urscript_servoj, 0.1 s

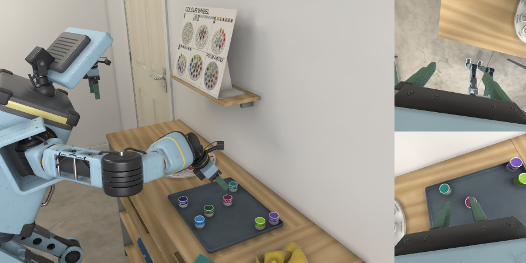R joints 131 62 -110 104 -118 56 57, 621 -366 76, 59 -5 -81, -7 -100 1, 42. L joints 154 74 -89 124 -61 112 -124, 348 346 264, 0 0 -100, 0 -100 0, 110. Torso joints 365. Base. Camera 100 -1290 717, 39 83 -39, 90 -44 -4
servoj([2.2882, 1.0824, -1.9140, 1.8231, -2.0642, 0.9810, 1.0035]) # right
rq_move(158) # right
servoj([2.6964, 1.2934, -1.5506, 2.1720, -1.0719, 1.9533, -2.1623]) # left
rq_move(0) # left
set_torso([0.365])
set_base([0.000, 0.000, 0.0000])

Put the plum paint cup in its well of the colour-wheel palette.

servoj([2.2591, 1.1007, -1.9260, 1.7668, -2.0604, 0.9219, 0.9522]) # right
servoj([2.6935, 1.2953, -1.5527, 2.1737, -1.0749, 1.9513, -2.1641]) # left
set_torso([0.366])
set_base([0.000, 0.000, 0.0001])
